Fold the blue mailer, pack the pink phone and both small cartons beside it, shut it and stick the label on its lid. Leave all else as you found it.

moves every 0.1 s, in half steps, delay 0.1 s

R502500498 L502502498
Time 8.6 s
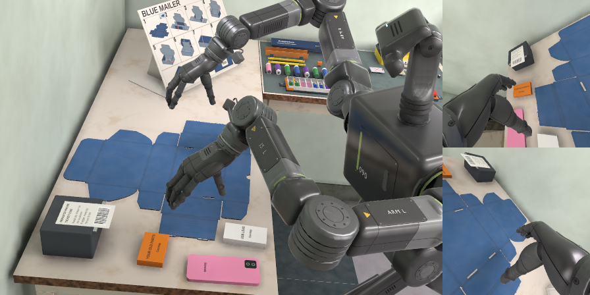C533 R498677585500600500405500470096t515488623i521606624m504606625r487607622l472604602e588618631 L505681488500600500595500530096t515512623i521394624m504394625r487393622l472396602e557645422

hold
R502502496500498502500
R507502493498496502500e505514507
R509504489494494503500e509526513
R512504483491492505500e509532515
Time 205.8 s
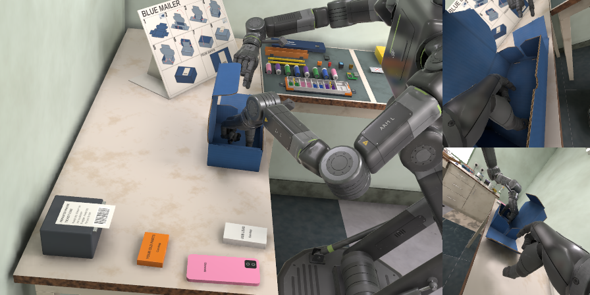C533 R541696657489586450480449416053t515500625i515592625m506544574r490540566l479539559e621646706 L534710582500600500551500414051t514498624i514409626m506456573r490460565l479460558e585664494

R502502498498498502500t500504500i500495500
R502502498498498500500t500504500i500495500
R500502496498498500500t500504500i500495500
R498502496498498500500t500504500i500495500
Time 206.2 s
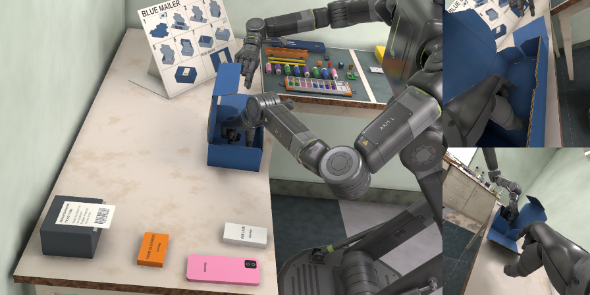C533 R542696657489585449481448417045t515505625i515586625m506544574r490540566l479539559e621646706 L534710582500600500551500414051t514498624i514409626m506456573r490460565l479460558e585664494

R500502498498498500500t500504500i500495500
R500500498498498502500t500504500i500495500
R500502498498498502500i500495500
R499506494498498500500t500503500i500495500
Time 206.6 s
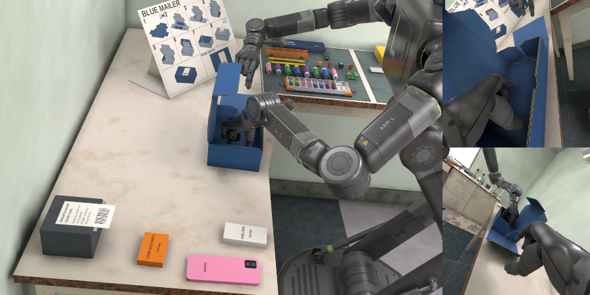C533 R543695657489584447483446417037t515509625i515579625m506544574r490540566l479539559e621647706 L534710582500600500551500414051t514498624i514409626m506456573r490460565l479460558e585664494

R497514486t500504500i500495500
R496520480t500504500i500495500
R496522478t500504500i500495500
R496522478t500504500i500495500
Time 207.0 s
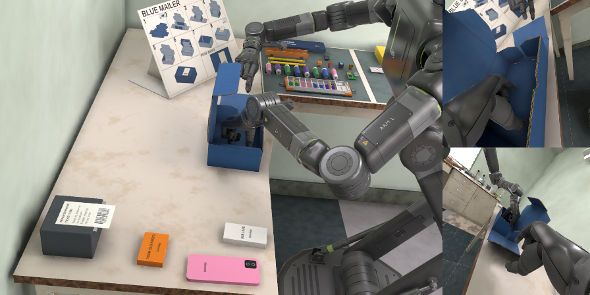C533 R543698654490584447484446418030t515514625i515573625m506544574r490540566l479539559e620648705 L534710582500600500551500414051t514498624i514409626m506456573r490460565l479460558e585664494

R494522477t500505500i500495500
R494522477t500505500i500495500
R496522478t500505500i500495500
R496522478t500505500i500494500
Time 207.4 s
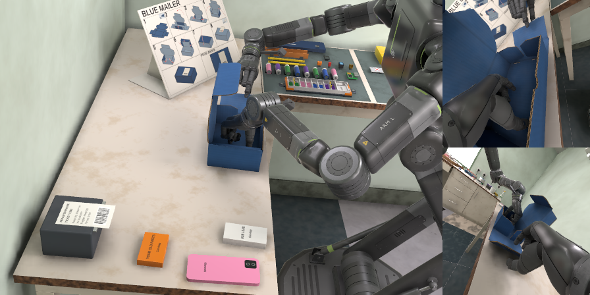C533 R542702649490584447483446418022t515519625i515568626m506543574r490540566l479539559e619651703 L534710582500600500551500414051t514498624i514409626m506456573r490460565l479460558e585664494

R496522478t500505500i500494500
R496520480t500505500i500494500
Rt500505500i501494500
Rt500506500i501494500
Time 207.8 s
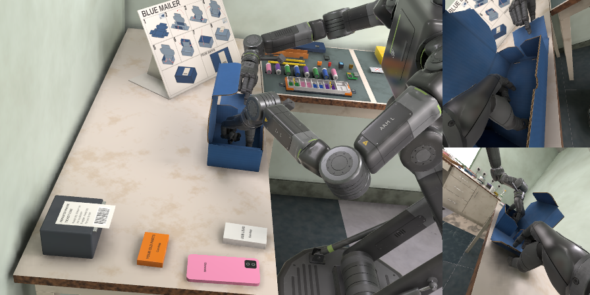C533 R542706645490584447483446418012t515525625i515561626m506544574r490540566l479539559e618654701 L534710582500600500551500414051t514498624i514409626m506456573r490460565l479460558e585664494

Rt500506500i501494500
Rt500506500i501494500
Rt500506500i501494500
Rt500506500i500496499
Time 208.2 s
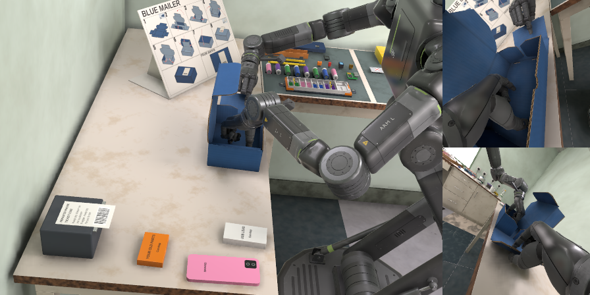C533 R542706645490584447483446418002t515532625i517554626m506544574r490540566l479539559e618654701 L534710582500600500551500414051t514498624i514409626m506456573r490460565l479460558e585664494

Rt500506500
Rt500503499i500498499
Rt501509497i502490497m500500498r500500498l500500499
Rt501515494i503482493m500500497r500500497l500500497
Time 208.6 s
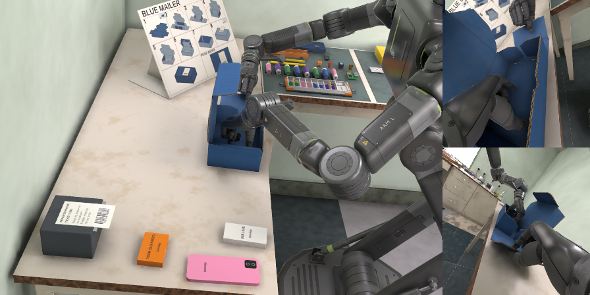C533 R542706645490584447483446418000t515536625i517552625m506544574r490540566l479539559e618654701 L534710582500600500551500414051t514498624i514409626m506456573r490460565l479460558e585664494

Rt502518493i504479491m500500497
Rm500500497r500500497l501500497
Rt502519493i503479491m500500497r500500497
Rm500500497l501501498
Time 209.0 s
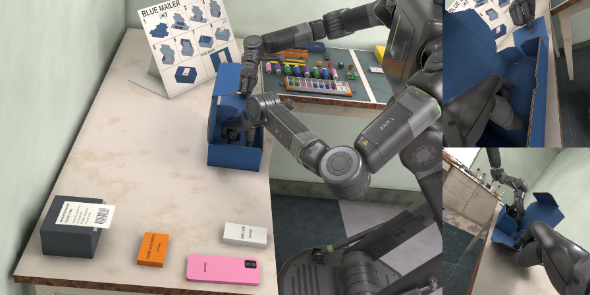C533 R542706644490584447483446418000t515537624i517550625m506544570r490540562l479539556e618654701 L534710582500600500551500414051t514498624i514409626m506456573r490460565l479460558e585664494

Rt502520493m500500497r500500497l500500498
hold
Rt502521492i504481491m500500497r500501497l500500498
hold
R498496498504500498500m500500497r500501498l500501498
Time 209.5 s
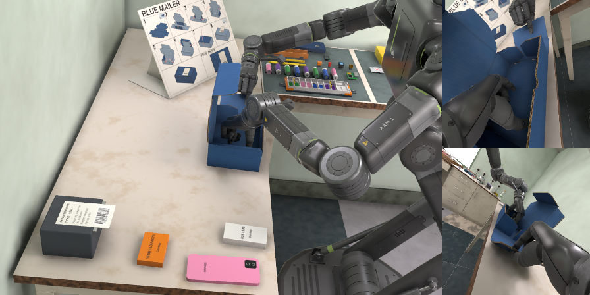C533 R542706644490584446484445418000t515536624i517549625m506544567r490540559l479540553e618654701 L534710582500600500551500414051t514498624i514409626m506456573r490460565l479460558e585664494

R497476488512500497500
R494458477519500496500t502520493m500501498r499501499l500501499e494460521
R495452471522500496500
R493452465525500494500
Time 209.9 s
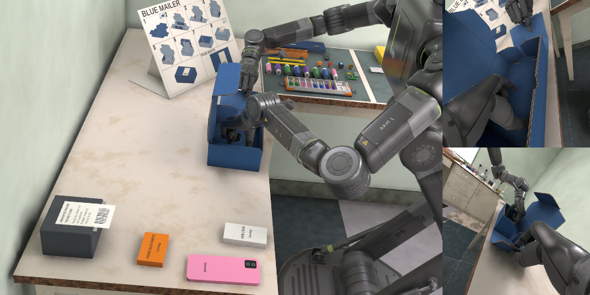C533 R542701642491588453483452414000t515537624i517549625m506544564r490541557l478541552e618650703 L534710582500600500551500414051t514498624i514409626m506456573r490460565l479460558e585664494

R492454457525500494500r500501499l500501499
R492458455523500494500
R493462451522500496500
R491468447520500496500
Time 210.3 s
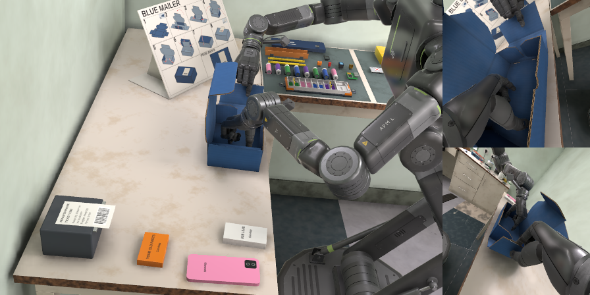C533 R541691635495595470481469407000t515538624i517550625m506545563r490542556l478542551e613642705 L534710582500600500551500414051t514498624i514409626m506456573r490460565l479460558e585664494

R491478447517500496500
R491484449515500495500e458482480
R493492449514500497500
R493500465508500497500
